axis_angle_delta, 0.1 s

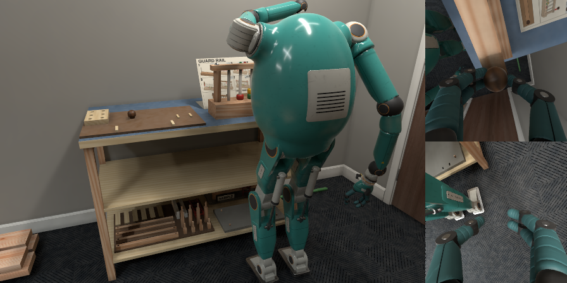R -98 -325 413, 30 13 -94, -24 -95 -21, 39, tips 0 -29 145, 12 28 147, -12 28 147. L 334 -211 1091, 0 0 -100, 93 -38 0, 32, tips 0 25 145, 12 -23 146, -12 -24 146. Base. Camera -1053 707 1237, 89 -29 -37, -31 -95 -1

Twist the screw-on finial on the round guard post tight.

right position: 0.0 0.0 0.0; gripper: 4.0; thumb: 0.0 0.0 0.0; index: 0.0 0.0 0.0; middle: 0.0 0.0 0.0
left position: 0.0 0.0 0.0; rotation: 0.10 -0.29 -0.95 0.6; gripper: 1.7; thumb: 0.0 -0.9 -0.3; index: 0.0 0.8 -0.2; middle: 0.0 0.8 -0.2
base: 0.0 0.0 0.0
